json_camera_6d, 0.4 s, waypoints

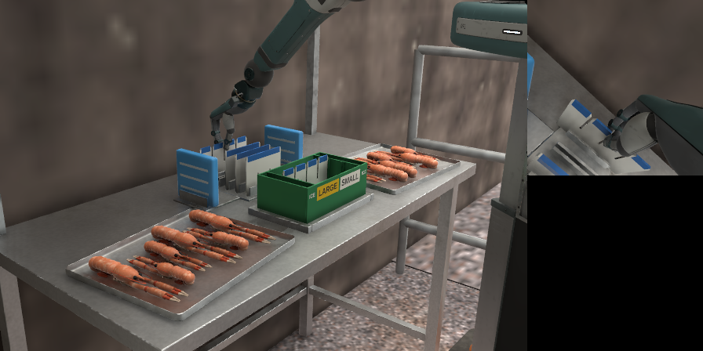R -110 -84 1567, -1 95 32, -76 -21 61, 0, tips 15 38 124, 24 53 125, 7 53 125. Base. Camera 522, 0 -95 -32
{"arm": {"position": [-0.110, -0.084, 1.567], "rotation": [-0.650, 0.239, -0.722, -0.760, -0.214, 0.614], "gripper": 0.000, "thumb": [0.015, 0.038, 0.124], "index": [0.024, 0.053, 0.125], "middle": [0.007, 0.053, 0.125]}, "base": [0.000, 0.000, 0.000]}

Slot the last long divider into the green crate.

{"arm": {"position": [-0.110, -0.091, 1.565], "rotation": [-0.650, 0.239, -0.721, -0.760, -0.214, 0.614], "gripper": 0.000, "thumb": [0.015, 0.044, 0.123], "index": [0.023, 0.049, 0.125], "middle": [0.006, 0.052, 0.124]}, "base": [0.000, 0.000, 0.000]}
